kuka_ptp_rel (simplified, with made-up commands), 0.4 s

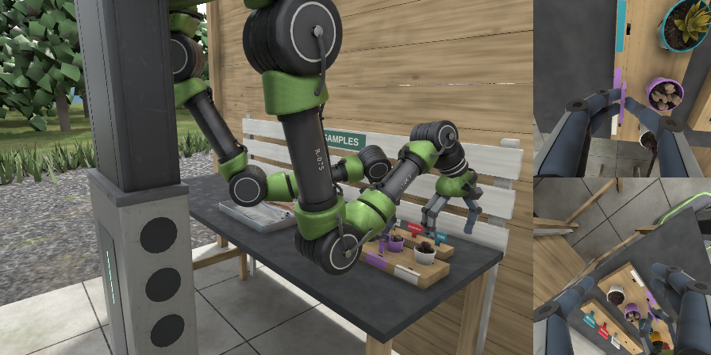R joints 7 8 120 -14 -90 -163, 525 -299 987, 0 1 -100, -88 48 0, 79, tips 0 -49 145, 12 48 146, -12 47 147. L joints -39 22 85 -23 -77 -142, 543 -103 900, -3 0 -100, 100 -1 -3, 0, tips 0 10 145, 12 -7 147, -12 -7 147. Torso joints 654. Base. Camera -288 -658 1320, 58 78 -25, 80 -60 -1

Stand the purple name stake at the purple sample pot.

R: GRIP(79.4)
L: PTP_REL {A1 0.25, A2 0.39, A3 -0.92, A4 0.87, A5 0.01, A6 -0.48}
